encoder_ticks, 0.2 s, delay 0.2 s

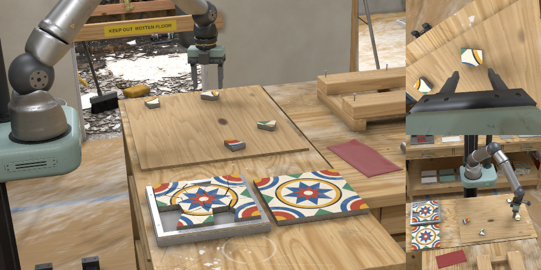R joints -23 39 6 92 -5 50 -37, 544 255 66, 0 -1 -100, 93 -37 0, 69. Torso joints 536. Base. Camera 200 -1729 723, 15 91 -38, 98 -18 -5
1789,2497,2116,3091,1987,2612,1624,69,536,0,0,2048

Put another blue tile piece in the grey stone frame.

1774,2526,2119,3055,1983,2614,1633,69,536,0,0,2048
